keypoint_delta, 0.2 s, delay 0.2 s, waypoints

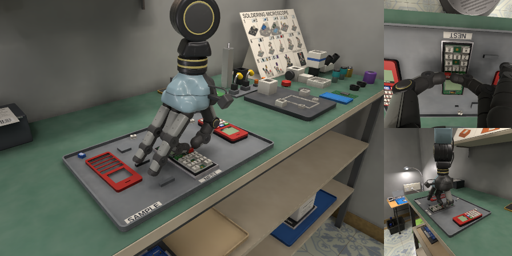R -4 319 542, -3 100 -2, -75 -3 -66, 8, tips 0 -17 158, 30 118 163, 0 14 160, -30 115 165. Camera 345, 0 44 90, 100 0 0

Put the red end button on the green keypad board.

R501502499496500497503501503t500499500i500500500m500499499r500505495
